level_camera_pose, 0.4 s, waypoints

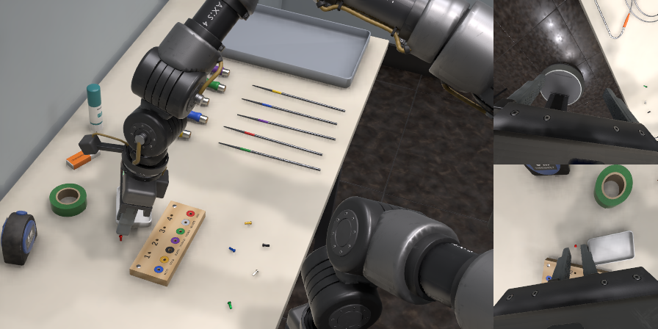R -137 942 880, -25 97 -3, -10 0 100, 20. L 140 852 518, 0 100 0, -43 0 90, 110. Camera 1788, 4 67 74, 100 -6 0
R466736470475597497490500600020 L535713379500600500457500590110

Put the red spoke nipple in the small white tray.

R464743470474597497490500600020
